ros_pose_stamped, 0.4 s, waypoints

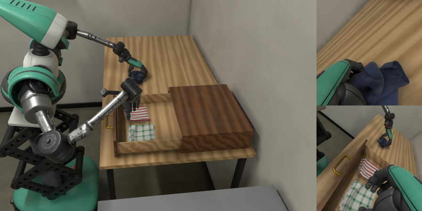R 435 -267 205, -1 1 -100, 3 100 1, 37, tips 15 21 124, 21 73 125, 4 73 125, -13 73 121, -28 75 109. L 523 351 14, 1 1 -100, -99 11 -1, 69, tips 15 -7 124, 21 -87 125, 4 -95 125, -13 -94 122, -28 -94 107. Base. Camera 403 -1251 967, 13 80 -59, 99 -15 2
right_pose: {position: {x: 0.4351, y: -0.2669, z: 0.2049}, orientation: {x: -0.014, y: -1.000, z: -0.003, w: 0.003}}
right_gripper: {position: 0.0374}
right_thumb: {thumb_x: 0.0146, thumb_y: 0.0206, thumb_z: 0.1244}
right_index: {index_x: 0.0210, index_y: 0.0729, index_z: 0.1255}
right_middle: {middle_x: 0.0040, middle_y: 0.0731, middle_z: 0.1251}
right_ring: {ring_x: -0.0128, ring_y: 0.0732, ring_z: 0.1212}
right_little: {little_x: -0.0276, little_y: 0.0754, little_z: 0.1092}
left_pose: {position: {x: 0.5232, y: 0.3507, z: 0.0139}, orientation: {x: -0.668, y: 0.744, z: 0.003, w: 0.007}}
left_gripper: {position: 0.0691}
left_thumb: {thumb_x: 0.0147, thumb_y: -0.0070, thumb_z: 0.1239}
left_index: {index_x: 0.0212, index_y: -0.0867, index_z: 0.1250}
left_middle: {middle_x: 0.0038, middle_y: -0.0954, middle_z: 0.1250}
left_ring: {ring_x: -0.0126, ring_y: -0.0943, ring_z: 0.1218}
left_little: {little_x: -0.0280, little_y: -0.0944, little_z: 0.1073}
base: {forward: 0.0000, left: 0.0000, turn_left: 0.000}

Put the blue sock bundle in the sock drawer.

right_pose: {position: {x: 0.4356, y: -0.2662, z: 0.2052}, orientation: {x: -0.014, y: -1.000, z: -0.003, w: 0.004}}
right_gripper: {position: 0.0375}
right_thumb: {thumb_x: 0.0147, thumb_y: 0.0203, thumb_z: 0.1244}
right_index: {index_x: 0.0210, index_y: 0.0724, index_z: 0.1254}
right_middle: {middle_x: 0.0040, middle_y: 0.0728, middle_z: 0.1250}
right_little: {little_x: -0.0276, little_y: 0.0751, little_z: 0.1092}
left_pose: {position: {x: 0.5218, y: 0.3511, z: 0.0106}, orientation: {x: -0.668, y: 0.744, z: 0.005, w: 0.004}}
left_gripper: {position: 0.0467}
left_thumb: {thumb_x: 0.0146, thumb_y: -0.0144, thumb_z: 0.1239}
left_index: {index_x: 0.0212, index_y: -0.0794, index_z: 0.1250}
left_middle: {middle_x: 0.0038, middle_y: -0.0878, middle_z: 0.1249}
left_ring: {ring_x: -0.0126, ring_y: -0.0866, ring_z: 0.1217}
left_little: {little_x: -0.0271, little_y: -0.0866, little_z: 0.1094}
base: {forward: 0.0000, left: 0.0001, turn_left: 0.000}
